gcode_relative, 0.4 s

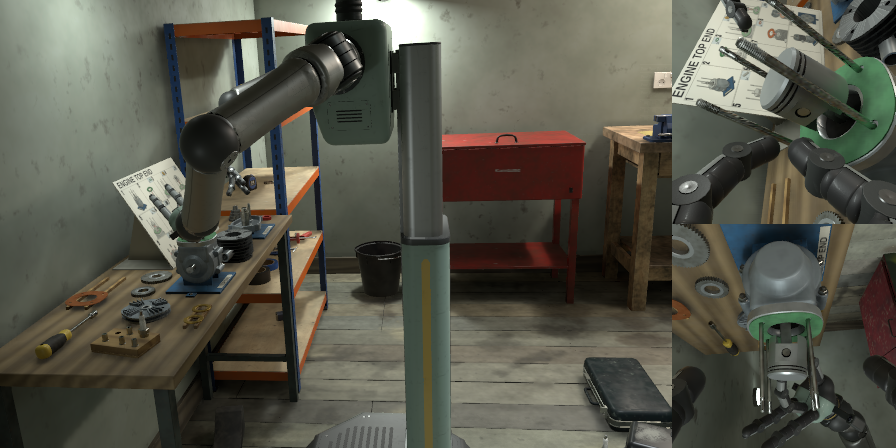R 488 -129 228, 0 71 -70, -100 0 0, 100, tips 0 -60 145, 23 102 129, 0 58 147, -23 103 129. L 491 66 186, 43 -87 -25, -55 -3 -84, 4, tips 0 12 145, 23 -101 131, 0 -10 147, -23 -103 129. Base. Camera -113 1534 596, 14 -95 -27, -99 -13 -5

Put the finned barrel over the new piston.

T1 G91 G1 X0.0 Y0.2 Z0.0 A0.0 B0.0 C0.0 S100.1
T2 G91 G1 X0.6 Y0.5 Z-0.9 A0.4 B0.2 C0.0 S4.0
T2 M100 (middle) 0.0 -0.3 -1.1
